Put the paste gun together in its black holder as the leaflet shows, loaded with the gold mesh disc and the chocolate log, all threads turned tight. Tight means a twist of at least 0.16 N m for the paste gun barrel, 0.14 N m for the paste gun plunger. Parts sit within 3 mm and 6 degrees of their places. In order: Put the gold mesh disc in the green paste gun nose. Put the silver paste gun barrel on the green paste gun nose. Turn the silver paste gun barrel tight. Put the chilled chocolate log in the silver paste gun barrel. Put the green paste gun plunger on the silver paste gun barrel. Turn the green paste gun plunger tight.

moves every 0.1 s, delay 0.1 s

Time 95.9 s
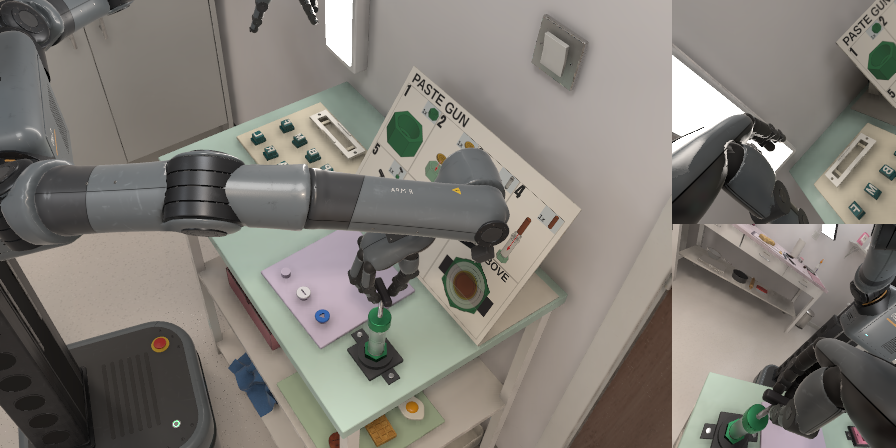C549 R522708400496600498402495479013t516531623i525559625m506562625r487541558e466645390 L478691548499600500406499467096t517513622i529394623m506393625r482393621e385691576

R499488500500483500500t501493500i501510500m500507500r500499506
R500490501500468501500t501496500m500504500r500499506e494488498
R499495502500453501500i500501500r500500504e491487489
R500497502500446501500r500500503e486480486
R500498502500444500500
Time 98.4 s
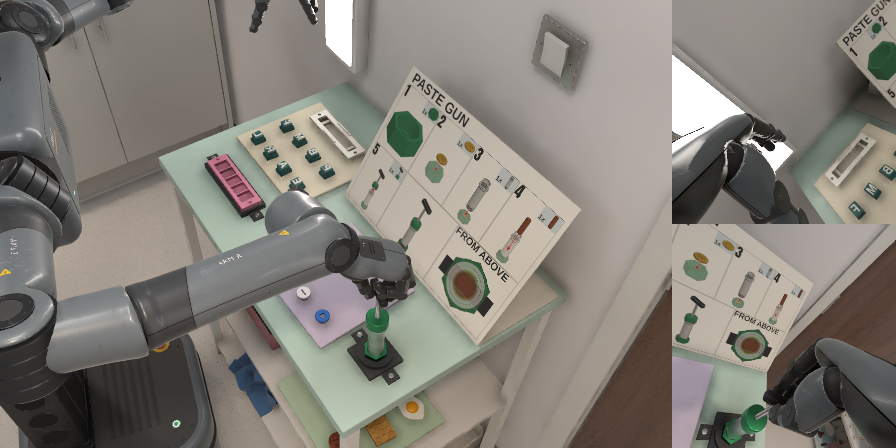C549 R520709400505600501599495511011t517530624i524555626m506560625r487540567e426649341 L478691547499600500406499467096t517513622i529394623m506393625r482393621e385691576

R500501501500544500500t505534486i499486493m500485493
R502500501499550499500t505531486i499485493r500500497e537475530
R502500501499554499500i499484493r500500497
R502500501499555499500t504530487r500500497
R501499501499555500500i499483492m500485493r500500497e540487547
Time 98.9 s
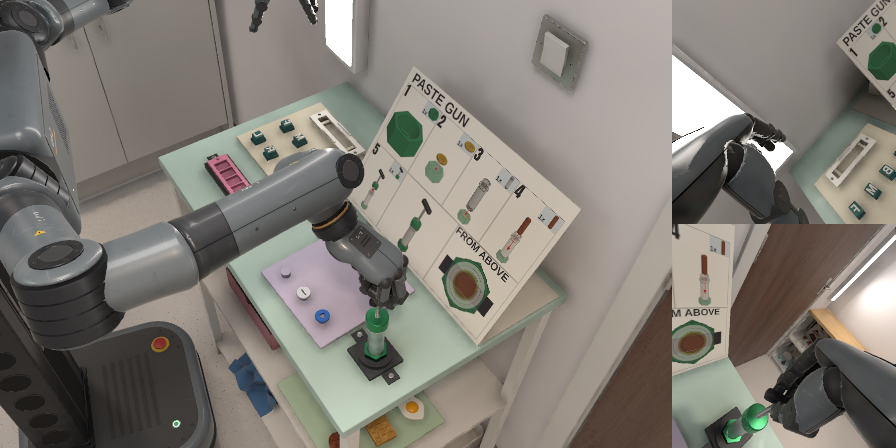C549 R521710400505600498571495430007t517534623i524556625m506559624r487540562e445639358 L478691548499600500406499467096t517513622i529394623m506393625r482393621e385691576

R501499501499554500500
R501499501499554499500r500501497
R501499500499554499500
R501499500500554500500e524514532
R501499500500554500500r500501499
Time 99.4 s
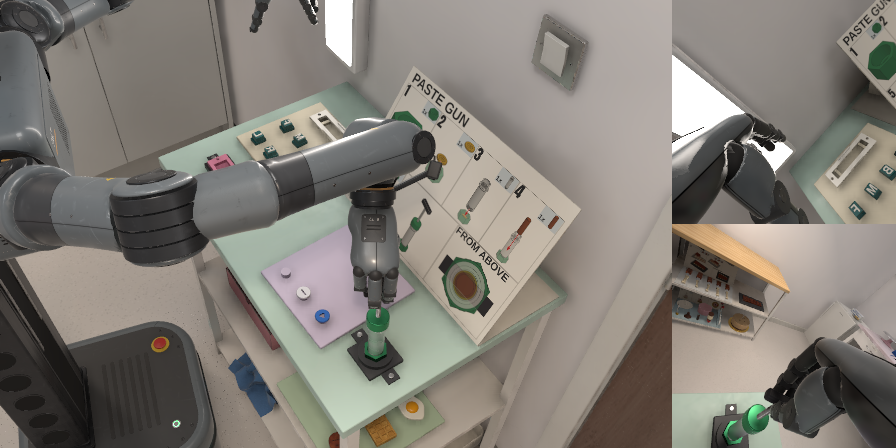C549 R521710400500600494476495403007t516534623i524556625m506559624r487541558e461641378 L478691548499600500406499467096t517513622i529394623m506393625r482393621e385691576

R500500499500554499500e516517522
R499500498500554499500e511509521
R500500498500554499500t505530487r500501499e508504520
R501500498500554499500e505505510
R501499498500549499500
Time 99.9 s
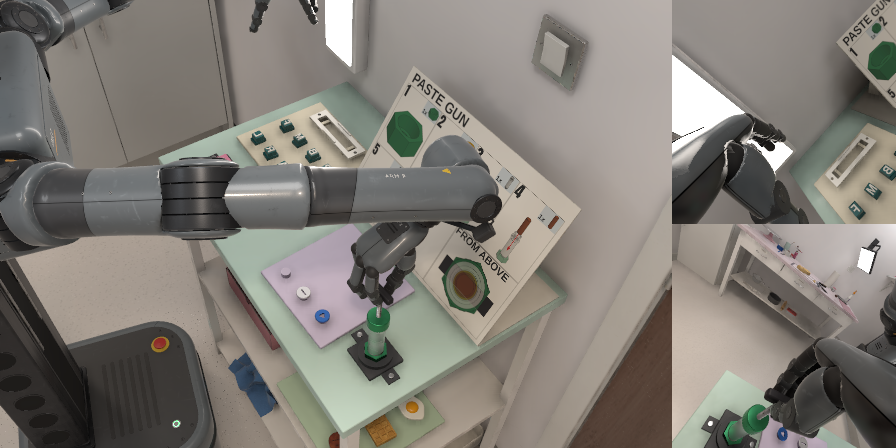C549 R521710400495600497404495472007t516534623i524556625m506559624r487542557e467647388 L478691548500600500406499467096t517513622i529394623m506393625r482393621e385691576

R500500498500539499500e498513481
R499500498501533499500e496514474
R499500498501531499500
R500501498500531499500
R500501499500531499500t510531487i499486494m500482492e488504472
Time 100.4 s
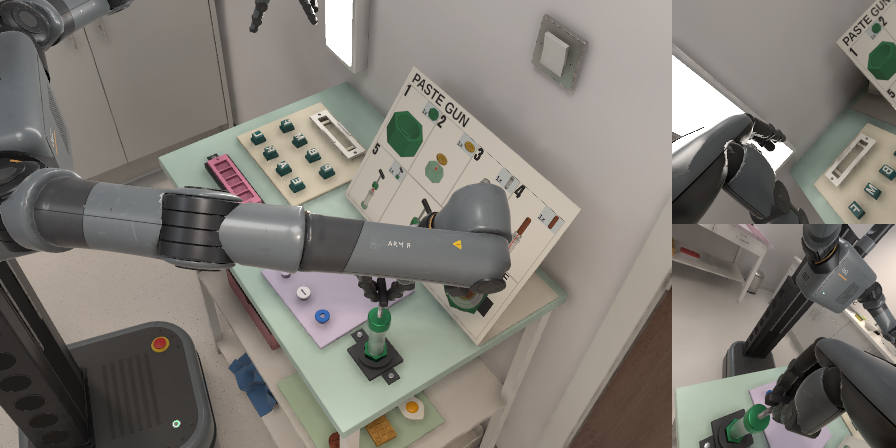C549 R521709400495600501409495540008t513533623i524554624m506561625r486543557e464652377 L478691547499600500406499467096t517513622i529394623m506393625r482393621e385691576

R500501499500526499500
R500501499500514500500t513532486i499489495m500480490
Rt516532486i499492496m500481491
hold
R501501500500501499500
